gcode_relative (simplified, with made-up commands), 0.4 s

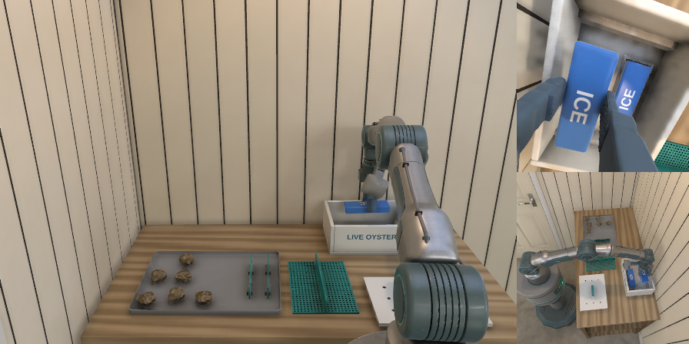R 758 200 113, 1 -2 -100, -94 -34 0, 49. Base. Camera -646 42 755, 87 35 -35, 37 -93 -2

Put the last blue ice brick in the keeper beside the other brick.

G91 G1 X0.6 Y-0.7 Z-49.2 A-0.9 B-0.4 C0.3 S40.2
